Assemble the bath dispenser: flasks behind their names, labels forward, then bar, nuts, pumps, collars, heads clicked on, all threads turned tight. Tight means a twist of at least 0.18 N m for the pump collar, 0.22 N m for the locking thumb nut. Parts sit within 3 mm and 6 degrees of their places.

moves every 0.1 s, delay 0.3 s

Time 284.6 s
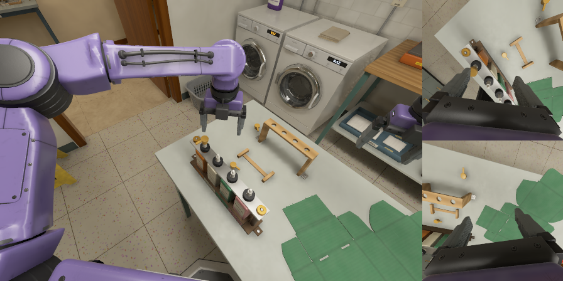C551 R609603321500600500587501451094e625547239 L506607345500600500600500496094e431540308

L519539503500466499500e525512504
L510560502500480499500e517523511
L503575501500490500500e512531515
L500581500500495500500
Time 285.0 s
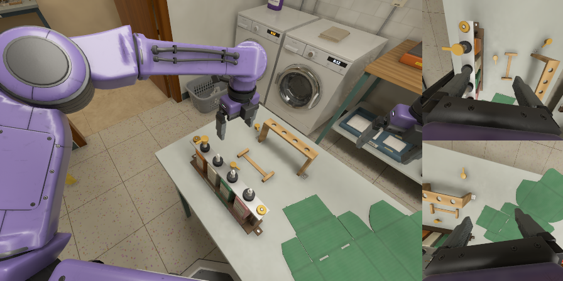C551 R609603321500600500587501451094e624547239 L516609346500600500582500557094e445536305

L499574499
L500560499501499500500
L500540499
L500521500
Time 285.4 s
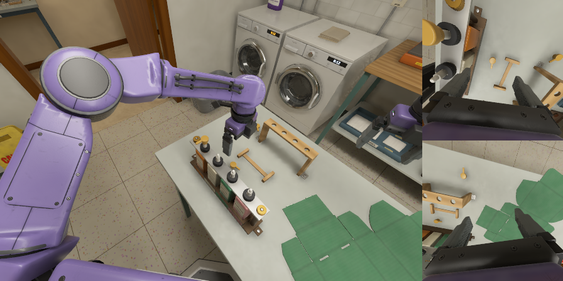C551 R609603321500600500587501451094e625547239 L518627346500600499570501571094e450544309

hold
L499501500500500499500
hold
hold
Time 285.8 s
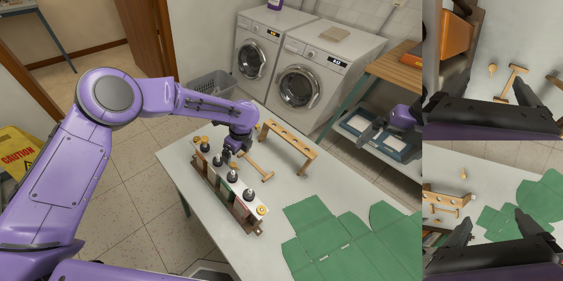C551 R609603321499600500587501451094e624547239 L518647346499600500569500572094e453552311

L500509500500500500464
L500520500500500500460
L500531499500500500460
L500536499500499500483
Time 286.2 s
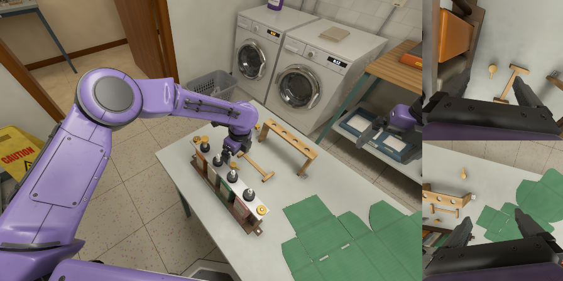C551 R609603321499600500587501451094e625547239 L518647346500600500569500572094e453552312

L500534500
L500528500e505519503
L500518500e502515503
L500509500e500508502
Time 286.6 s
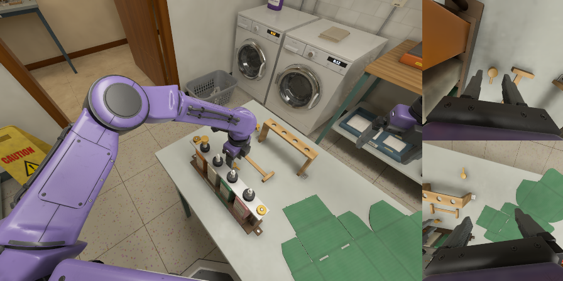C551 R609603321500600500587501451094e625547239 L518655346500600500569500572044e455556312

hold
L499500500500500500460
L499500499500500500460
L500500499500500500464
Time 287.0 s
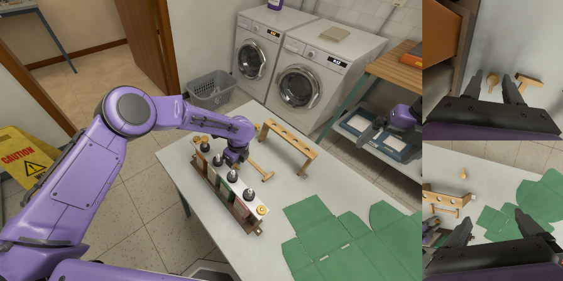C551 R609603321499600500587501451094e625547239 L519663346500600500568500573044e456562313

L500500500
L500500500
hold
hold
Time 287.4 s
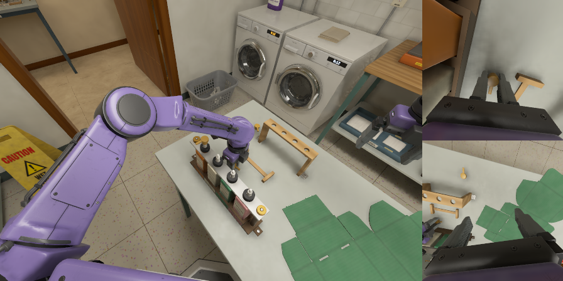C551 R609603321500600500587501451094e625548239 L518663346500600500568500573024e456562313

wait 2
L500490500500501500500
L500478499500503500500
L500460497500512500500
L500447495500523500500
L501434492500534500500
L501426490500541500500e476470494
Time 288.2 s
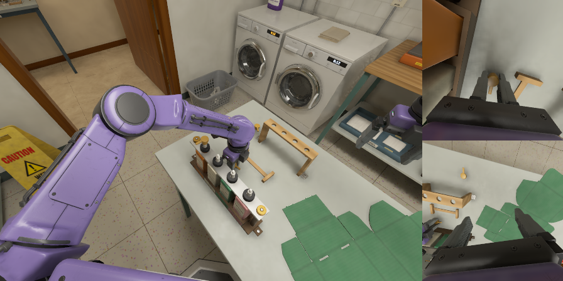C551 R609603321499600500587501451094e625548238 L519661346500600500569500572024e456560313

L501421486500546500500e475471493
L501422480499549501500e476474492
L502427470499552501500e479476492
L503436459499554501500e481479492
